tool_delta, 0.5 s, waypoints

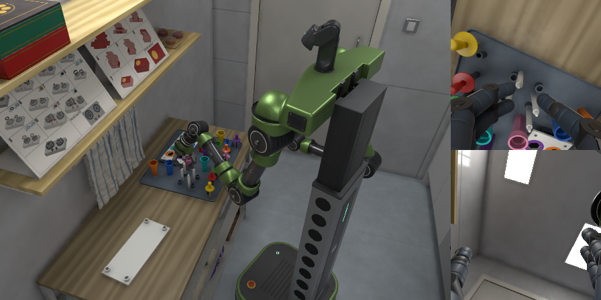R 267 888 1487, -15 -98 13, 76 -20 -62, 126, tips 0 -75 146, 12 74 147, -12 74 147. L -182 1189 1335, 0 100 0, -100 0 -2, 25, tips 0 22 146, 12 -21 146, -12 -21 146. Base. Camera 2122, 1 63 78, 100 -1 0

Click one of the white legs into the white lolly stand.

R500500500t500500500i500500500m500500500 L488491516500500503501t500500500i500500500m500500500 B500500500
